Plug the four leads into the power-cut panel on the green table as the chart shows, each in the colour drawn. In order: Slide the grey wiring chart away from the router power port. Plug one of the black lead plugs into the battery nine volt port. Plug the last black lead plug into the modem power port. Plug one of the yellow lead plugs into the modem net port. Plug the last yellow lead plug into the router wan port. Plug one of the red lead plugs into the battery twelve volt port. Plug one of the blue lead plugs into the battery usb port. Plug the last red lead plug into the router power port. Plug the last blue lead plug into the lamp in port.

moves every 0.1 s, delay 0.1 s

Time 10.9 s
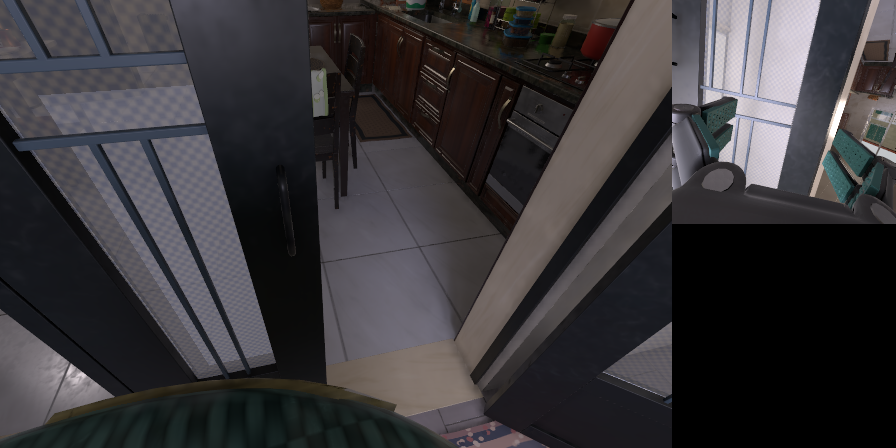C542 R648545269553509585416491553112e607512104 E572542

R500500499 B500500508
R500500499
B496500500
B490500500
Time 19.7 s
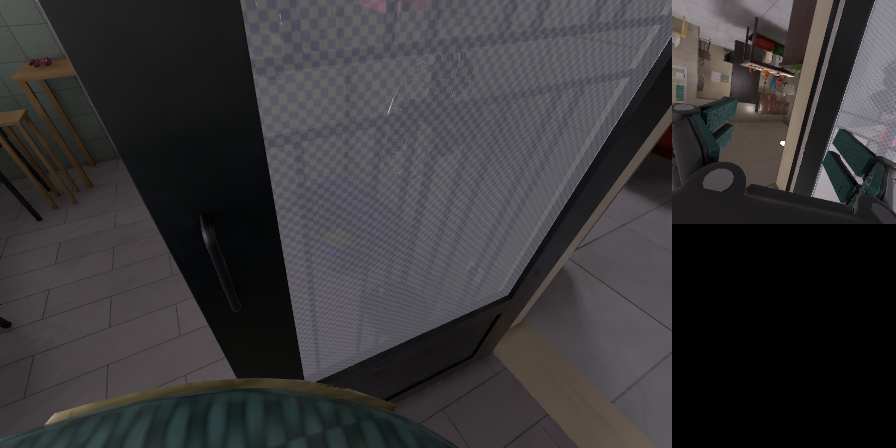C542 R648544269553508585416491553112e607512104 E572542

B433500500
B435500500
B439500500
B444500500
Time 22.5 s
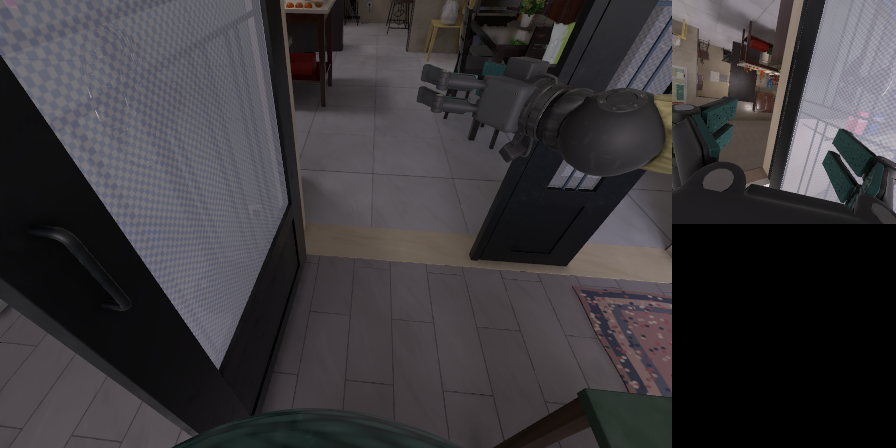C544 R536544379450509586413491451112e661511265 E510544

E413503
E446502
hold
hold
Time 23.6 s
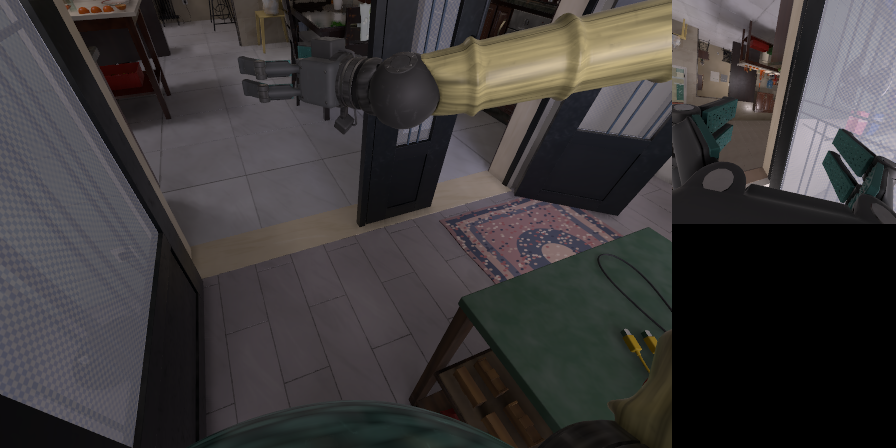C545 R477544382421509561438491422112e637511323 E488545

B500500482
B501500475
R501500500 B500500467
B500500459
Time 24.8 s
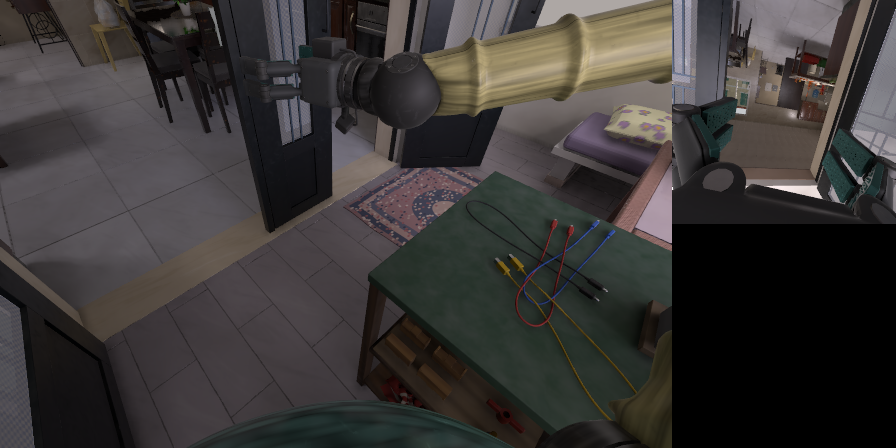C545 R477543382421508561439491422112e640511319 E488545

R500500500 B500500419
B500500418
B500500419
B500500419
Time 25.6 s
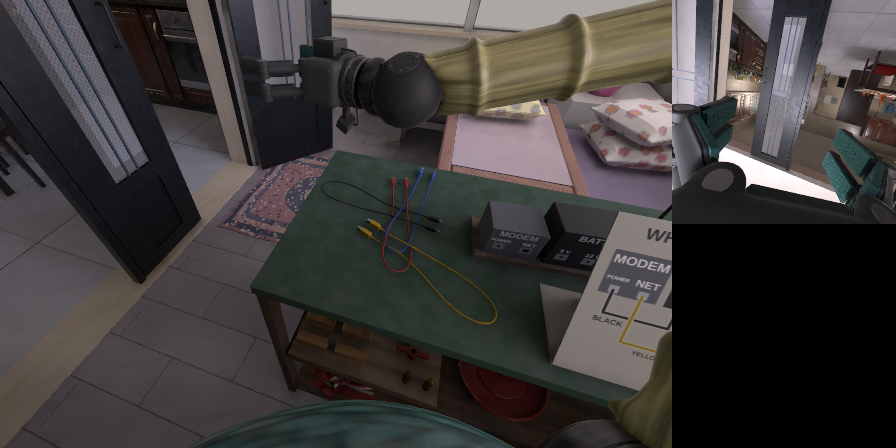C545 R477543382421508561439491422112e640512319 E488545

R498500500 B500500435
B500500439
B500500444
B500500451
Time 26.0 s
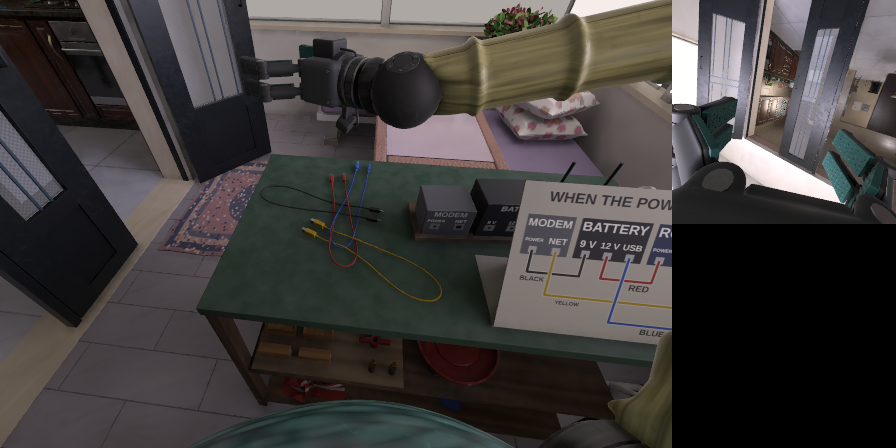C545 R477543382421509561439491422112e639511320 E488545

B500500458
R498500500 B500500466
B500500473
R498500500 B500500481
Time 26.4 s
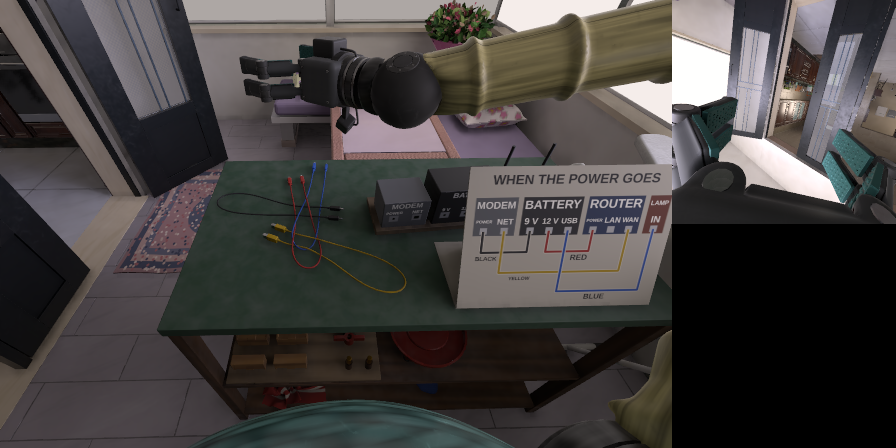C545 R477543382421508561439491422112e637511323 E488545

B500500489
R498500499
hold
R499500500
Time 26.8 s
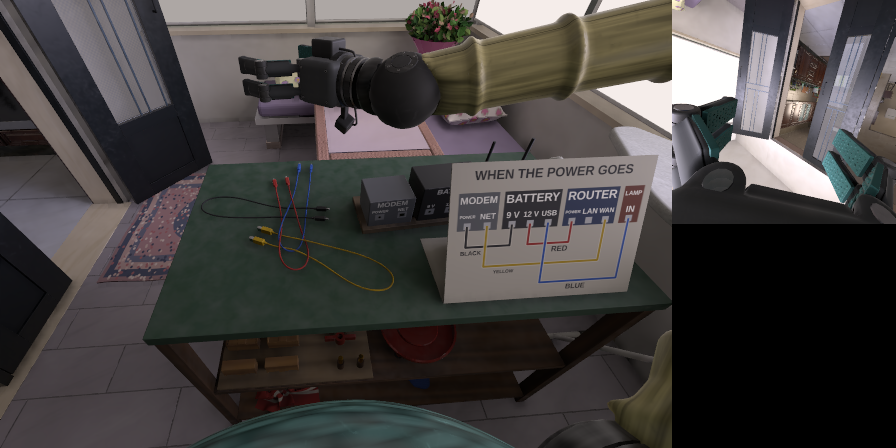C545 R477543381421509561439491422112e636511323 E488545

hold
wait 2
R499498500
R500495500e500495500
R500490499e500490500
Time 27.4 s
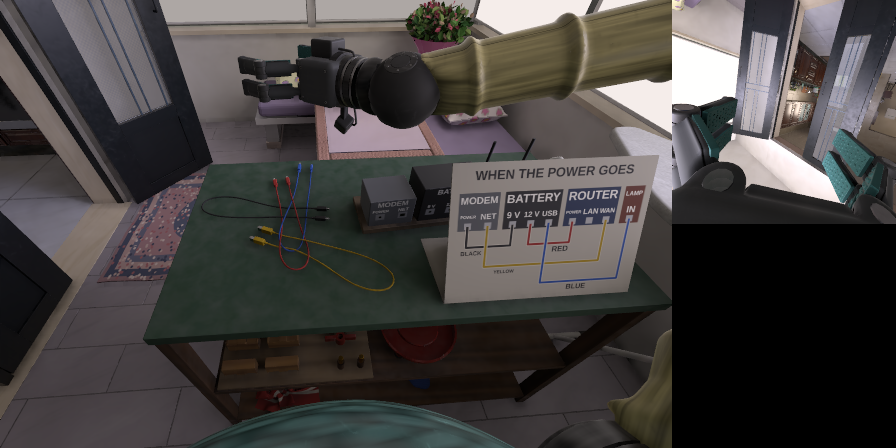C545 R477543382421509561438491422112e636510323 E488545

R499485499e500485501
R499481500e500481501
R499478500e500478499
R500474499e500476497
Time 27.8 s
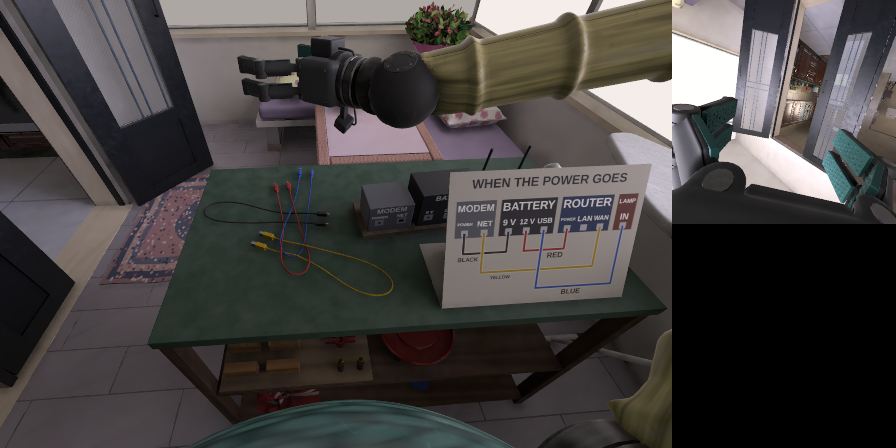C545 R477543382421509561438491422112e636510323 E488545

R500475499e500477497
R499479500e500479499
R499482501e500482501
R500481500e500481501
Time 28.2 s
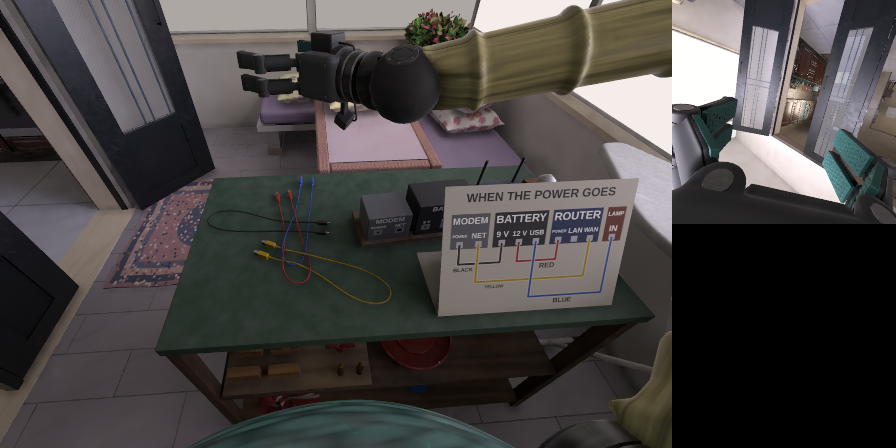C545 R477542382421509561439491422112e636509323 E488545

R500479499e500479500
R499479499e500479500
R499480500e500480500
R500481500e500481501
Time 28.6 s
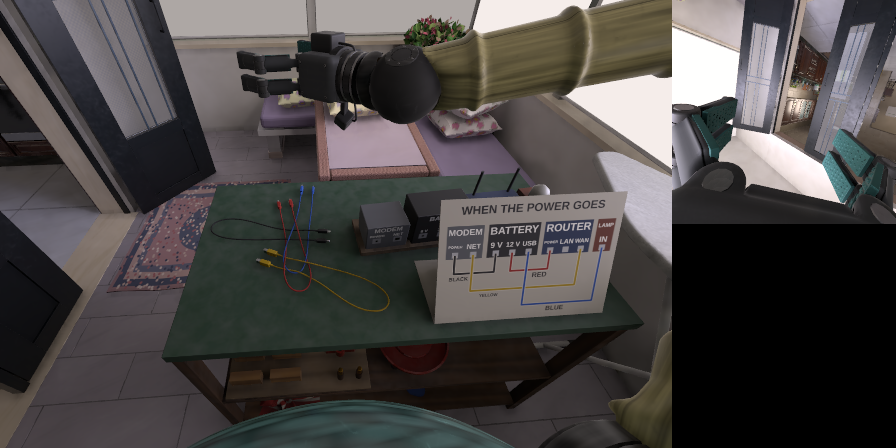C545 R477542382421509561439491422112e636509323 E488545

R500480500e500480501
R499479500e500479500
R499480500e500480500
R499480499e500480500
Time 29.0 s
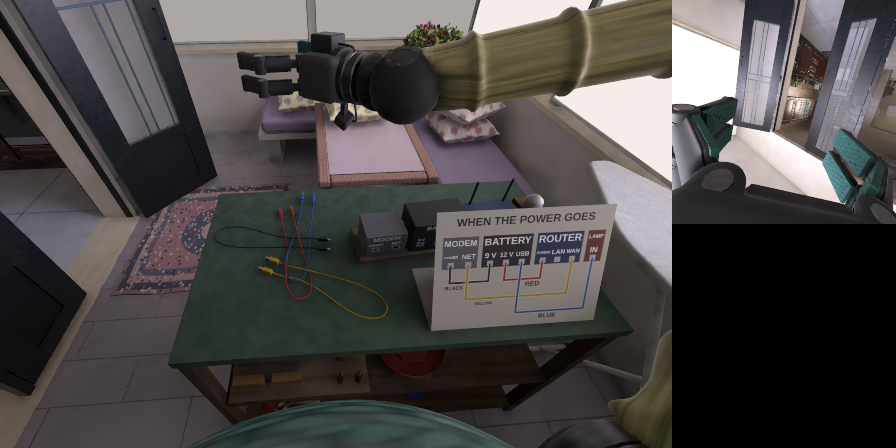C545 R477542382421509561439491422112e636509323 E488545

R500479499e500479499
R500480500e500480500
R499479500e500480500
R499480500e500480500
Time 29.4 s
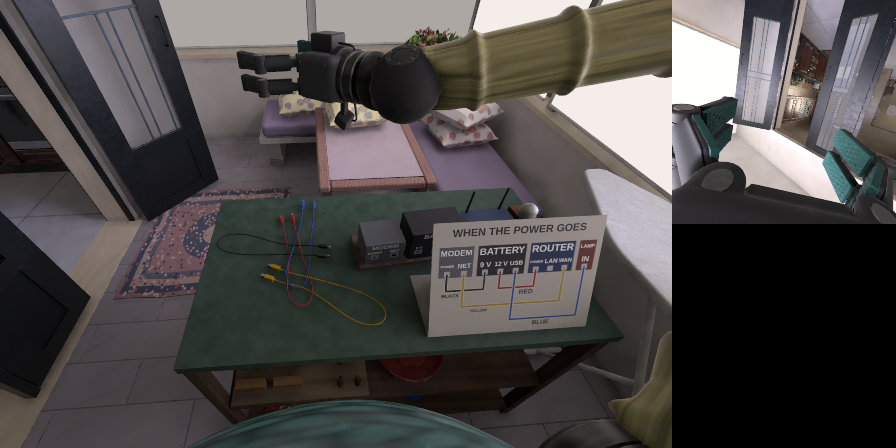C545 R477542382421509561438491422112e636509323 E488545

R499481500e500481500
R500481499e500481500
R500481499e500481500
R499480500e500480500
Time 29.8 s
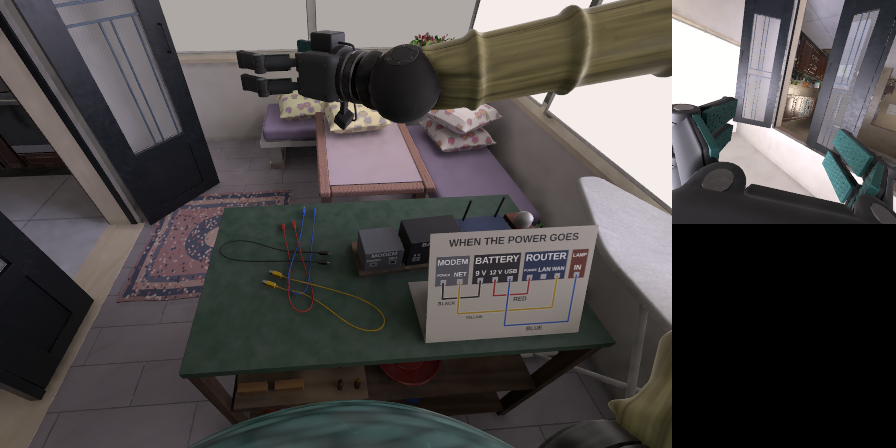C545 R477542382421509561438491422112e636509323 E488545

R499481500e500481501
R499484500e500482502
R500488500e500486503
R500493500e500492502
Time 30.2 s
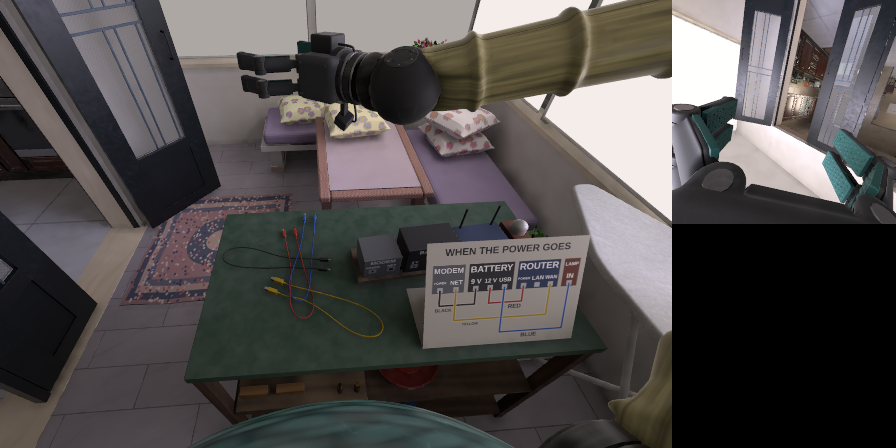C545 R477543382421509561438491422112e636510323 E488545

hold
hold
hold
hold
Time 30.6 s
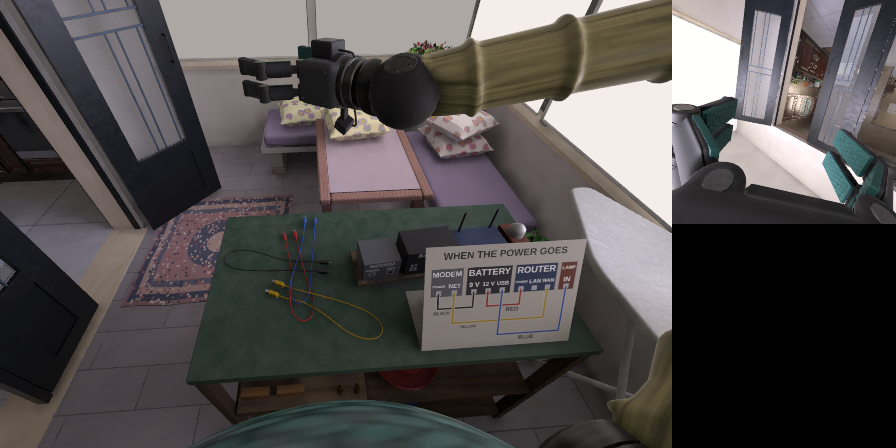C545 R477544382421509561438491422112e636511323 E488545

hold
hold
R500500501
R502501504500501499500
R504502507501503498500e501500500
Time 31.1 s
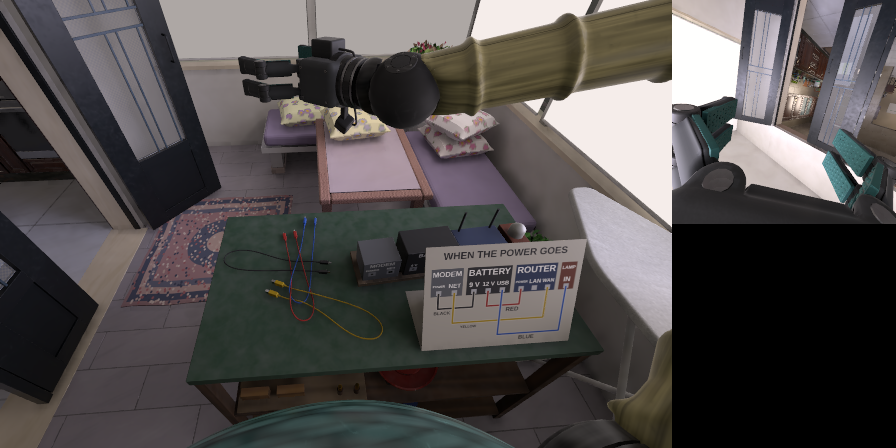C545 R477544383422509561438491422112e636511323 E488545

R506503510501504498500e501503501
R509506515501505497500e501503501
R511507518501506495500e501502501
R513508520501506494500e501502500
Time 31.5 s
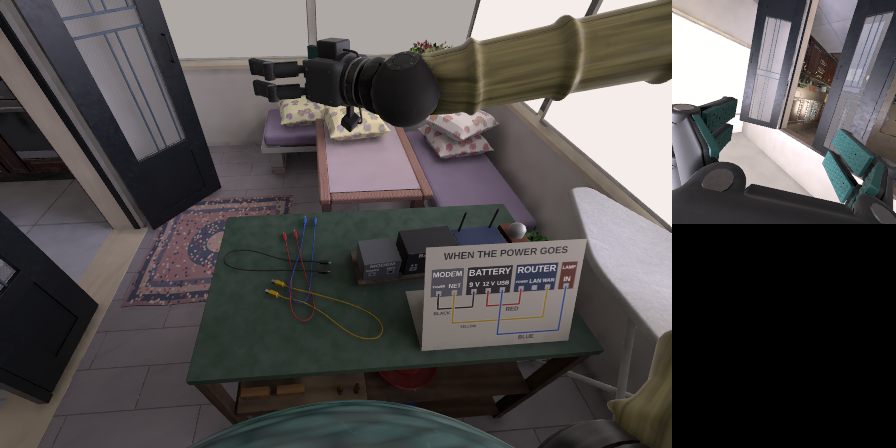C545 R481546389427512567432496427112e637512324 E488545

R516510523501507494500e502502500
R520513526501509493500e502502500
R523516528501510491500e501503501
R525518529500510489500e502504501
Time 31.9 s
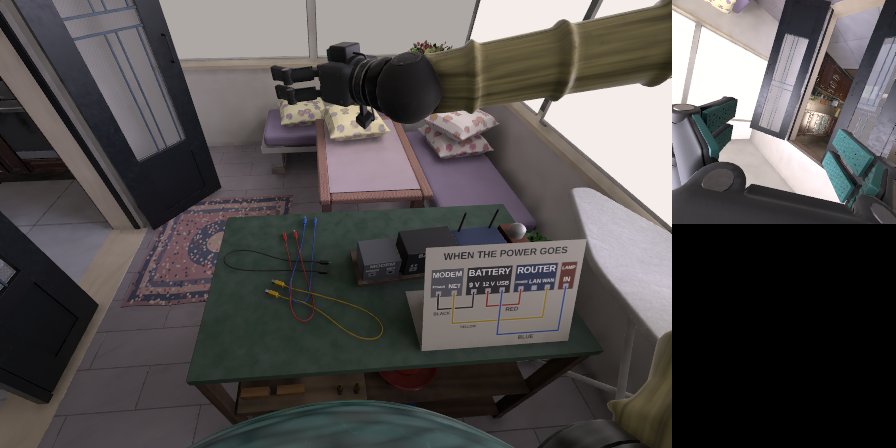C545 R490552400437518576424505435112e638514324 E488545

R528520529499510488500e502503500
R531523529498510487500e502503500
R535526529498511485500e502504501
R538528528497511483500e502504501
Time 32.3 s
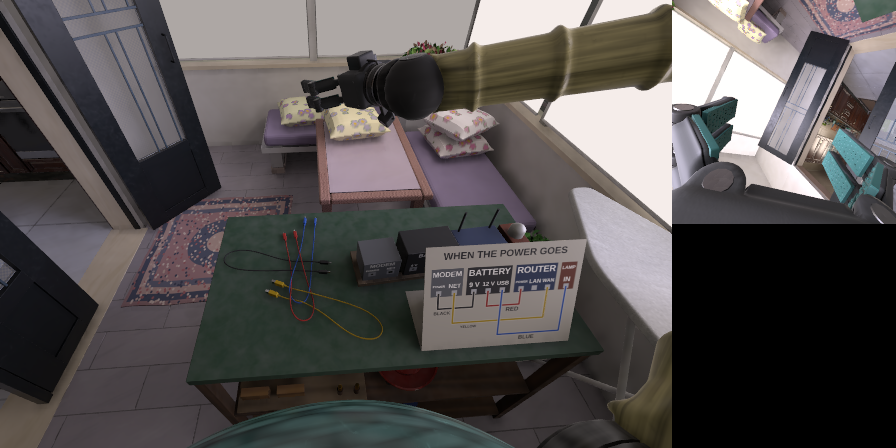C545 R504563413454531583418520447112e639516324 E488545

R540531526495510482500e502504501
R542533522493509482500e502504500
R544535519491508481500e503504500
R545537516489507480500e503505501
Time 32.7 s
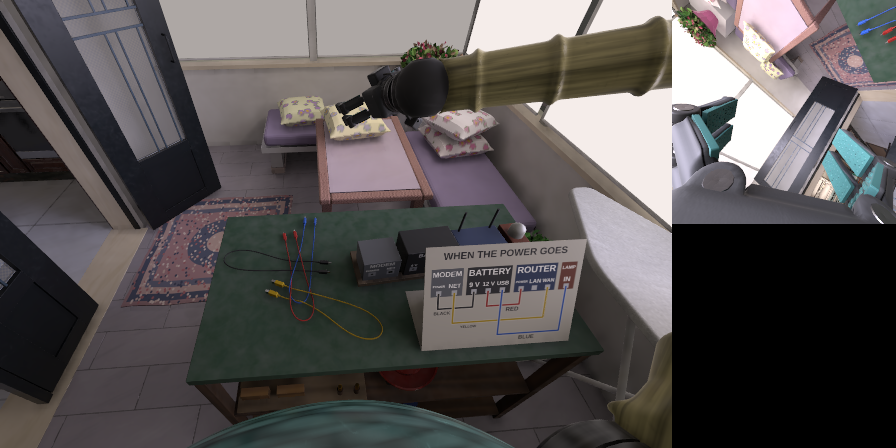C545 R523577423475549583420538454112e641519324 E488545

R546538512488505480500e502505501
R547540507486504480500e502505501
R547539503484503480500e502505501
R546539498482501481500e502505501
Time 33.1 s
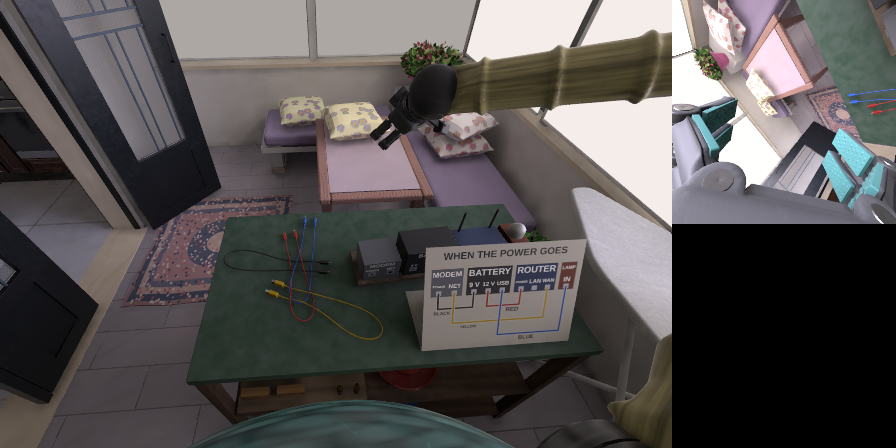C545 R543595426497570572431550448112e643522324 E488545

R543538494481499482500e502505501
R542537490480497483500e502505501
R540535486478496485500e502505501
R538533482477495487500e502505501
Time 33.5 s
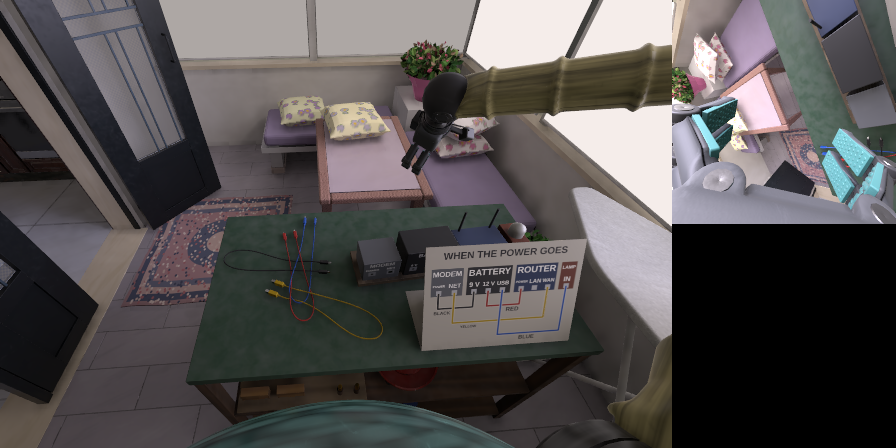C545 R562611422513587548447547430112e645525324 E488545

R535531480477494489500
R532528478477493492500
R529524477477492494500
R526522476477491496500
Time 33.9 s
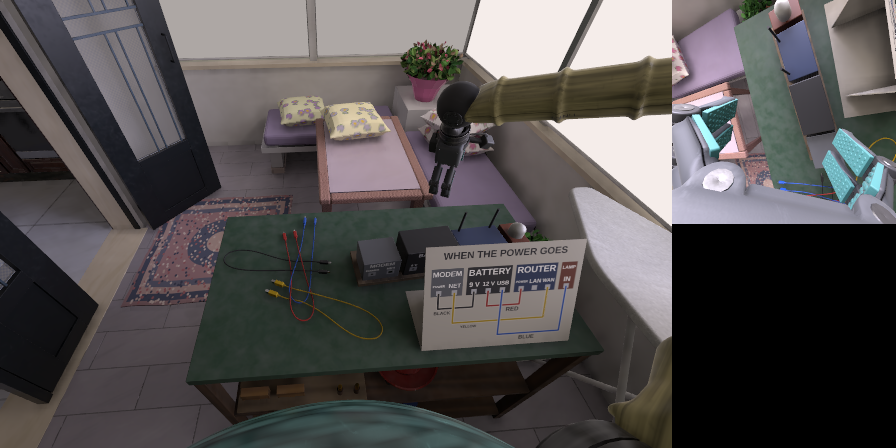C545 R577624412520596519461525411112e647528324 E488545

R522519475478491498500e501504501
R519516476479491500500e501503501
R517513476479491502500e501503501
R515511477480492503500e502505501
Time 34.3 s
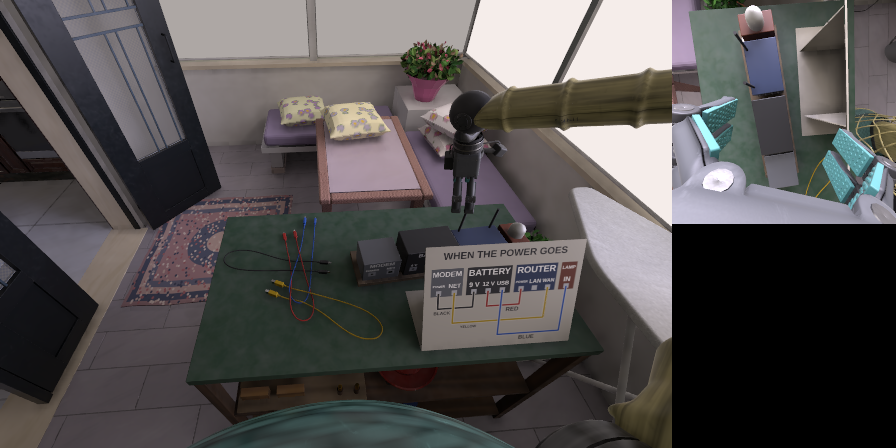C545 R586632402518598490475495403112e648530324 E488545

R512509479482492504500e502505501
R510507481484492505500e501504501
R508505483486493506500e501503500
R507503484487494507500e502503499
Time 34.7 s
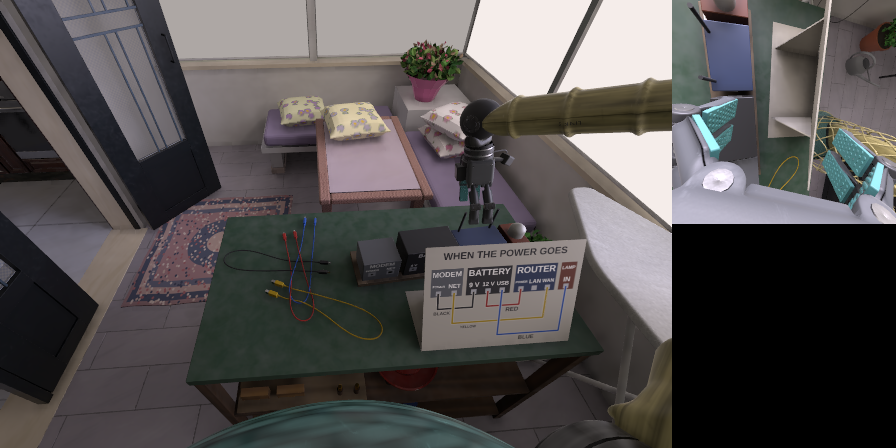C545 R590635394513595471487473405112e649532324 E488545

R506502485488494507500e501503500
R504502488490495506500e501502500
R503501491492496505500e501503501
R502500492493497505500e501502500
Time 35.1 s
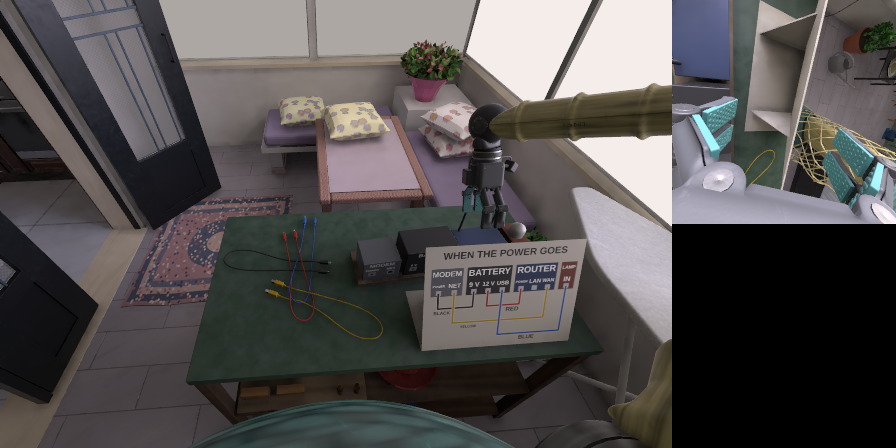C545 R593636388506589456500456410112e650534323 E488545

R502500493495497504500e501501499
R502499495496498503500e500500500
R500499496497499502500e501502500
Re500500500
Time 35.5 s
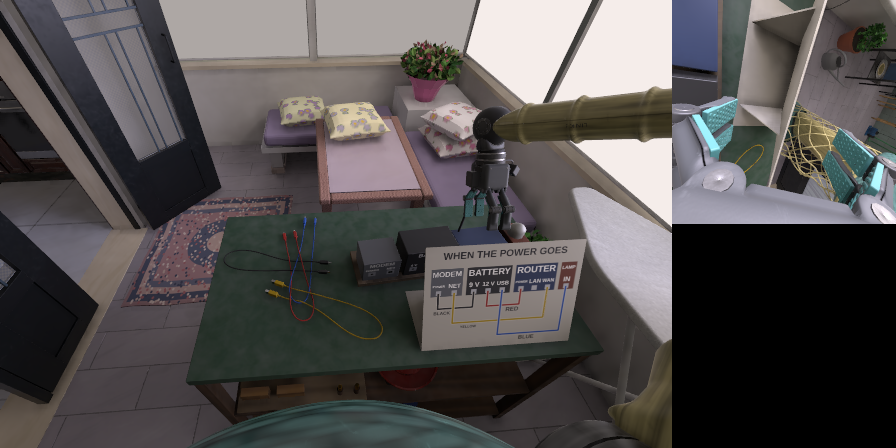C545 R593636386503587450505450413112e650535323 E488545

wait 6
R499499499
hold
hold
R500504495500500500477
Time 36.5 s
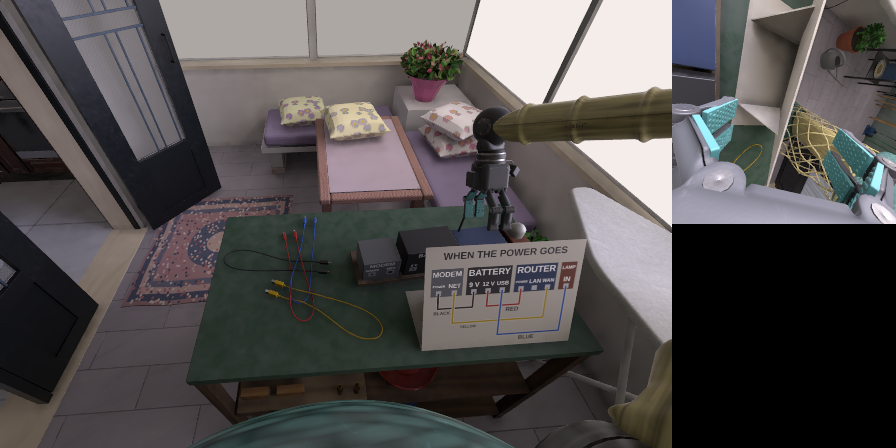C545 R593636386503587450505450414112e650534323 E488545

R499509491500499500460
R499514487500499500460
R499517485500499500460
R499520484500499500465
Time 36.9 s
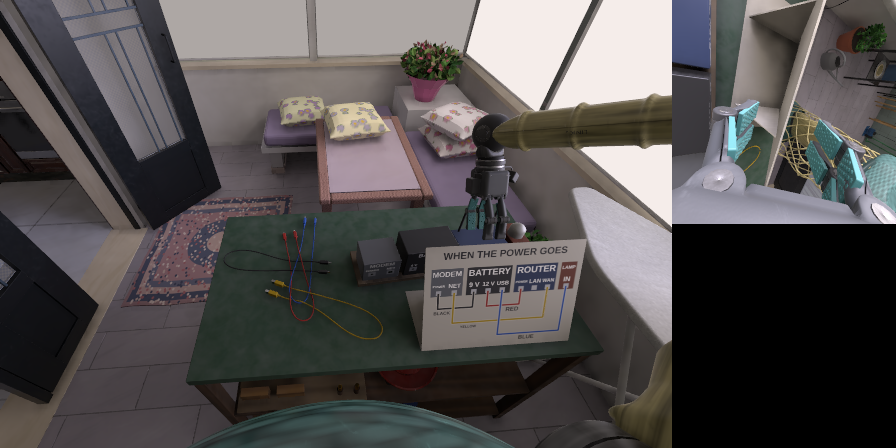C545 R593641381504587450506450414065e652537322 E488545

R499521485500500500471
R500519487
R500516490500500500497
R500512493
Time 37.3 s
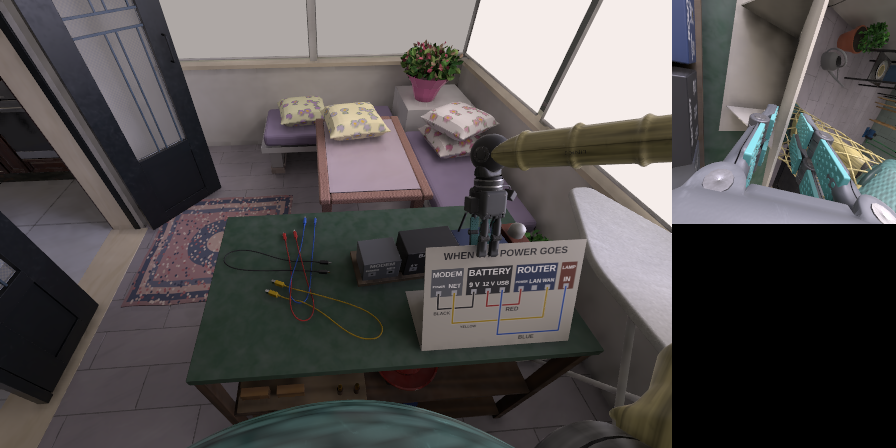C545 R593650375504586450506450414025e654540321 E488545

R500508495
hold
hold
R499499500500500500476
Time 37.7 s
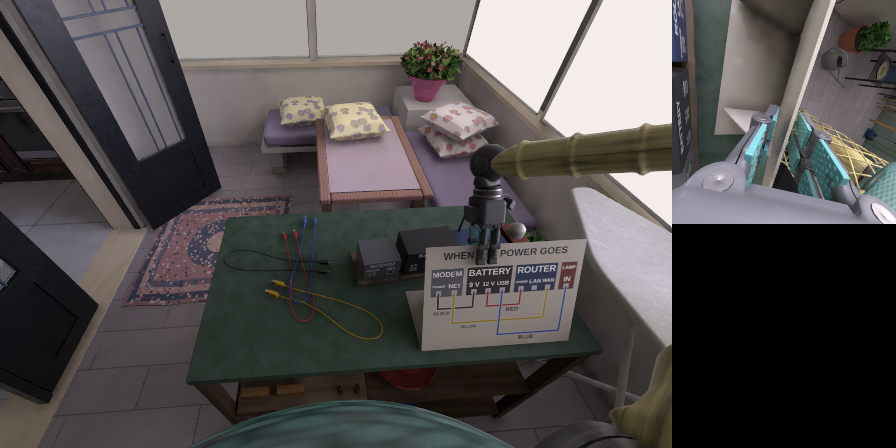C545 R593653373504586450507450414024e654541321 E488545

hold
R499500499
hold
hold
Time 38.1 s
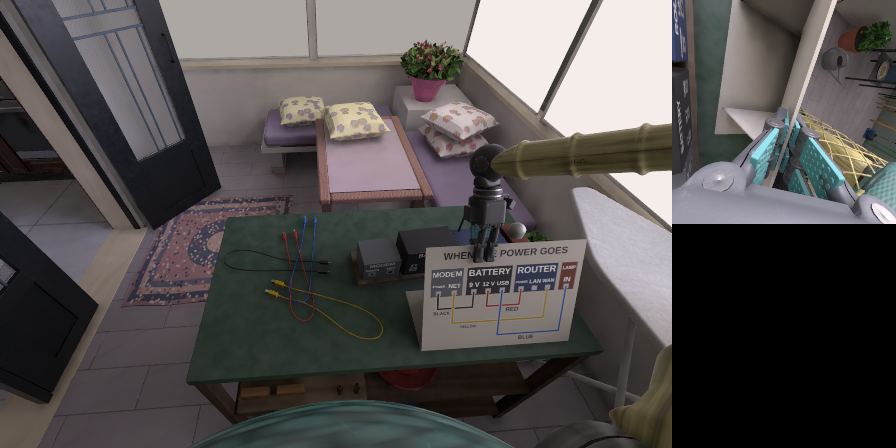C545 R593653374504586450507450414003e654541321 E488545

hold
R500499498
R500498497
R500498494500499500500
R500498491
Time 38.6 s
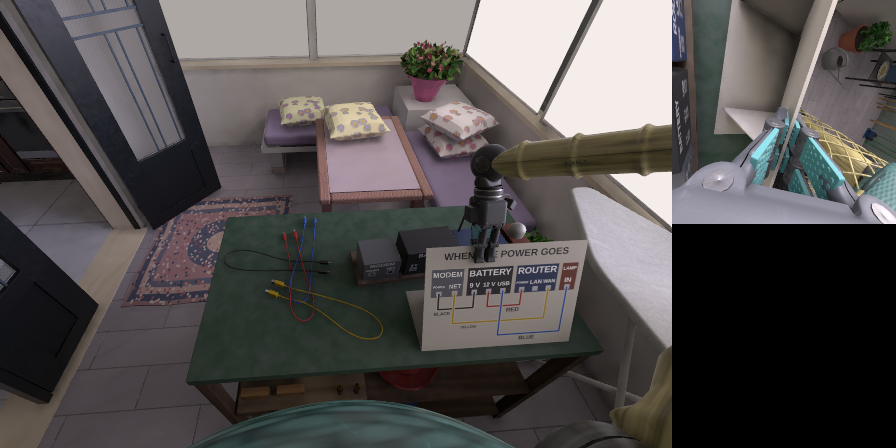C545 R594652372504587450507450414003e655541320 E488545

R500498489500499500500
R501499488500499500500
R501499488500499500500
R500500488500498500500
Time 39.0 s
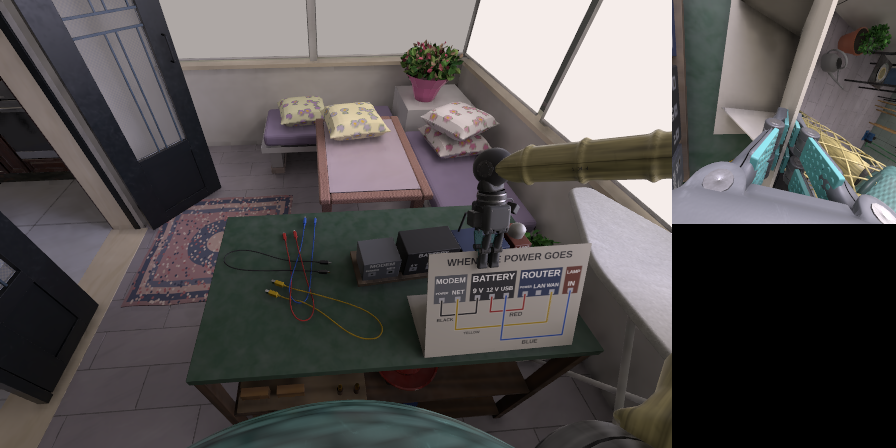C545 R594652367505587450509450414003e658542316 E488545

R500500490
R500500491
R500501494
R500501497
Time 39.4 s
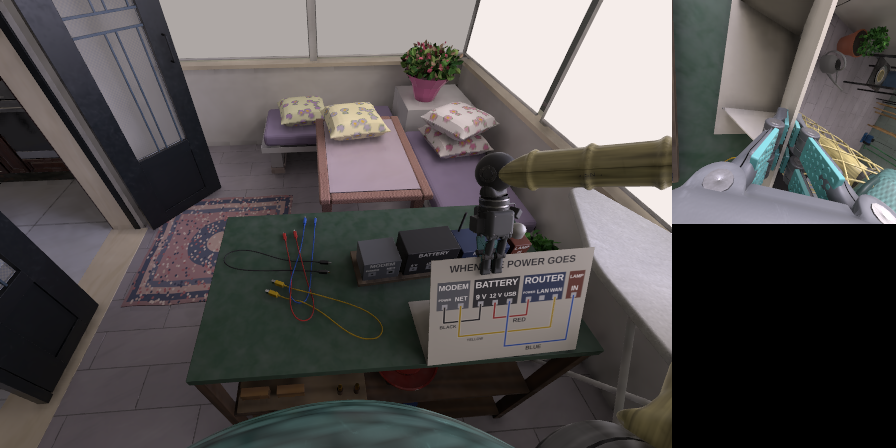C545 R594652364506587450510450414003e660543314 E488545

hold
R499500499
hold
hold
R499500499500500500524
